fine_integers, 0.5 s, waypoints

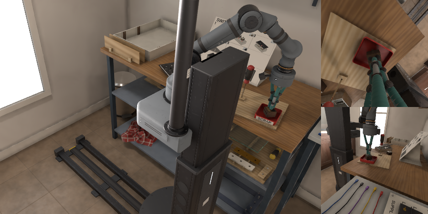R -178 -410 938, 0 0 -100, -99 13 0, 4. Base. Camera -543 791 1745, 54 -59 -60, -72 -70 5
-17761,-40957,93767,-20776,23560,-56,388,0,0,0

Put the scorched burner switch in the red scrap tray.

-17779,-40977,92853,-20792,23580,-45,1788,19,3,1
